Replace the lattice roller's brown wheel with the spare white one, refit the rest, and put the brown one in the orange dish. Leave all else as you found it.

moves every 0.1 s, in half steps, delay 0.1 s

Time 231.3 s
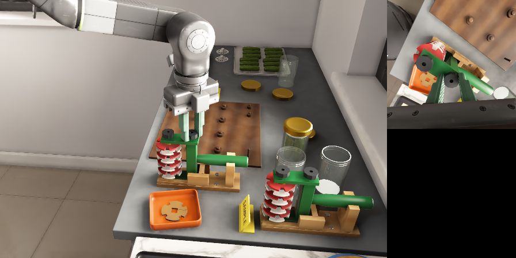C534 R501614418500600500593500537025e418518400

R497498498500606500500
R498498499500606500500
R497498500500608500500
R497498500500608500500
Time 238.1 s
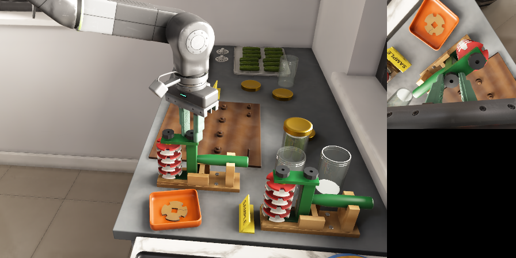C534 R501614418500600500439500579027e418518400

R497498500500608500500
R498498499498608499500
R498498499498610499500
R497498500500482500500
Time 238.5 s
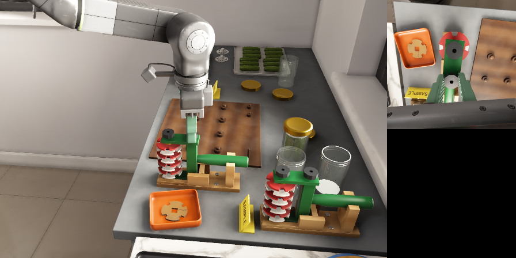C534 R501614418499600500514500599025e418518400

hold
R497498500
hold
hold
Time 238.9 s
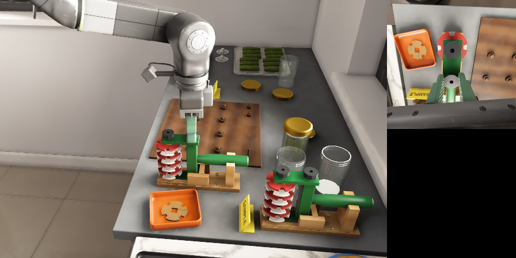C534 R501614418499600500497500600025e418518400

R497498500501520498500
R497498500501542498500
R498498499501552498500
R498498499501550498500
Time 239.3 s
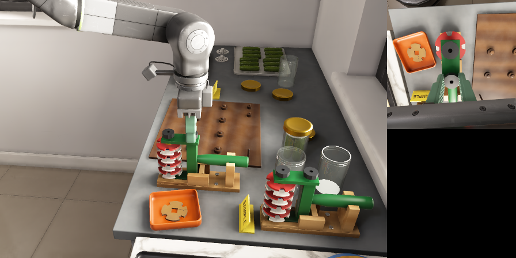C534 R501614418500600500515500599025e418518400

R498498499500532500500
R497498500500514500500
hold
hold
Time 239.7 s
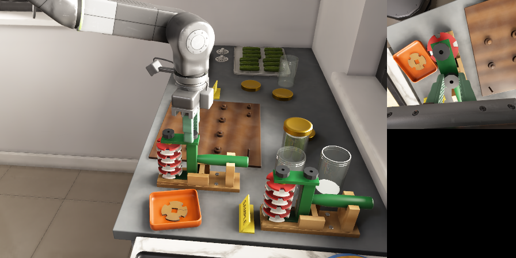C534 R501614418500600500533500595025e418518400

R497498498500502500511
hold
hold
hold
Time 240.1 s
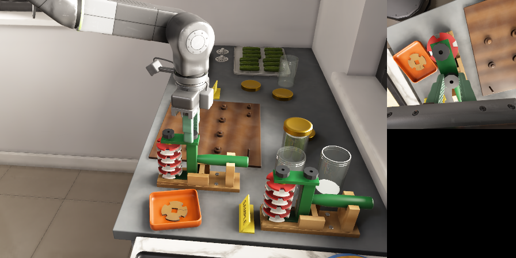C534 R501614418500600500533500594027e418518400

R497498500
hold
R497486500
R497462500
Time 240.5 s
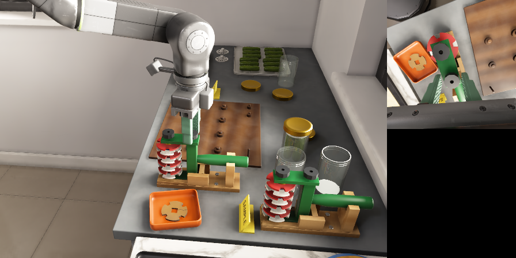C534 R501614418500600500534500594036e418518400

R491436498
R480414497
R459412494
R433424492
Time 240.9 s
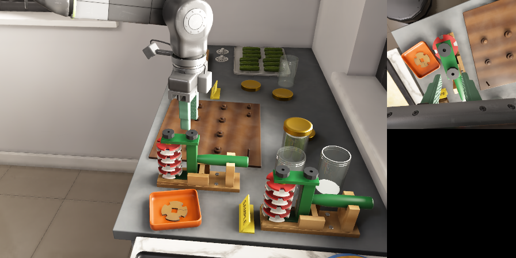C534 R499599417500600500534500594036e410512397

R410444489500500500540
R401462487500500500540
R413476488500500500540
R439486491500500500540
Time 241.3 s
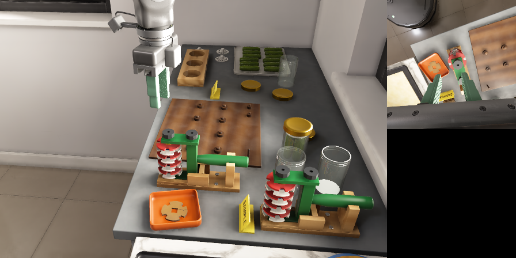C534 R480589415500600500534500594036e393502391

R465492496500500500540
R486496499500500500540
R496500499499500502534
hold
